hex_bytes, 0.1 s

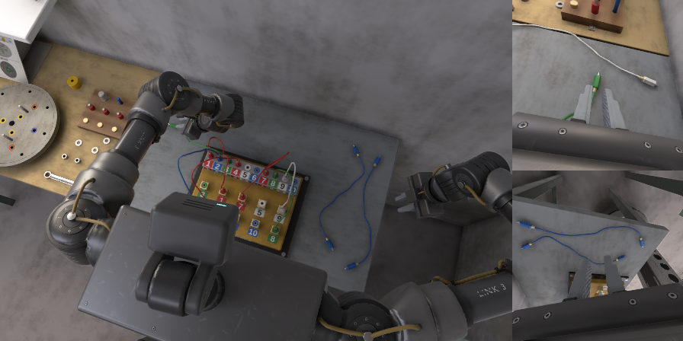R 368 1040 225, -30 95 -3, 12 0 -99, 21. L -310 1180 548, -69 68 26, 35 -1 94, 17. Base. Camera 1238, -4 95 30, 100 4 0

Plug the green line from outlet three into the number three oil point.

800800800800800800CEF80880382E7F47F5808D84800800800
